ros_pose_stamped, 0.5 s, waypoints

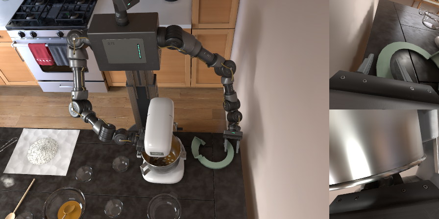R 501 183 248, 2 97 -24, -100 2 0, 34. L 418 600 30, 86 -11 -50, -13 -99 0, 58. Base. Camera 1289 331 1547, -61 -8 -78, -5 100 -6
right_pose: {position: {x: 0.5005, y: 0.1831, z: 0.2479}, orientation: {x: -0.551, y: 0.565, z: 0.430, w: 0.440}}
right_gripper: {position: 0.0339}
left_pose: {position: {x: 0.4184, y: 0.5998, z: 0.0297}, orientation: {x: 0.864, y: -0.055, z: 0.499, w: 0.034}}
left_gripper: {position: 0.0580}
base: {forward: 0.0000, left: 0.0000, turn_left: 0.000}

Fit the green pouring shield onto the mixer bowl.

right_pose: {position: {x: 0.4948, y: 0.1340, z: 0.2500}, orientation: {x: -0.554, y: 0.570, z: 0.424, w: 0.433}}
left_pose: {position: {x: 0.4217, y: 0.5998, z: 0.0166}, orientation: {x: 0.864, y: -0.055, z: 0.500, w: 0.032}}
left_gripper: {position: 0.0042}
